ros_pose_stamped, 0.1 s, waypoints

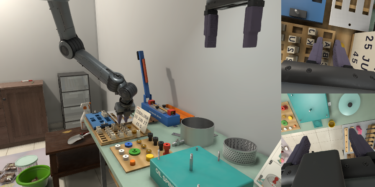R 339 -412 460, 0 0 -100, 0 -100 0, 94. L 319 239 65, 0 50 -87, 100 0 0, 27. Base. Camera -26 -740 455, 41 88 -23, 90 -43 -2
right_pose: {position: {x: 0.3395, y: -0.4125, z: 0.4597}, orientation: {x: -1.000, y: 0.000, z: 0.000, w: 0.000}}
right_gripper: {position: 0.0940}
left_pose: {position: {x: 0.3186, y: 0.2387, z: 0.0650}, orientation: {x: -0.684, y: -0.682, z: -0.184, w: 0.182}}
left_gripper: {position: 0.0269}
base: {forward: 0.0000, left: 0.0000, turn_left: 0.000}

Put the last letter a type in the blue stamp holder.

left_pose: {position: {x: 0.3174, y: 0.2388, z: 0.0505}, orientation: {x: -0.685, y: -0.681, z: -0.183, w: 0.182}}
base: {forward: 0.0001, left: -0.0004, turn_left: 0.000}
